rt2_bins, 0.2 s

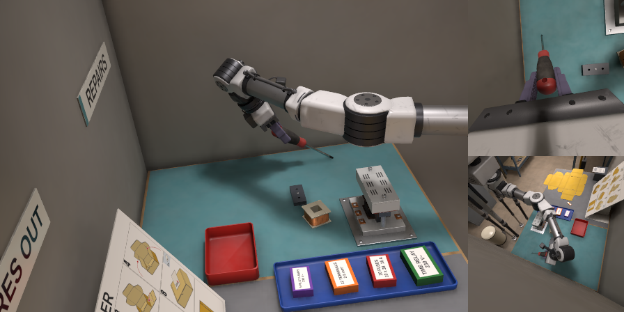R 736 -331 108, -51 -7 -86, -13 99 0, 32. Base. Camera 846 821 785, 2 -85 -53, -99 6 -13

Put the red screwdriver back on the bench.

0 143 129 104 132 106 128 183 128 128 128
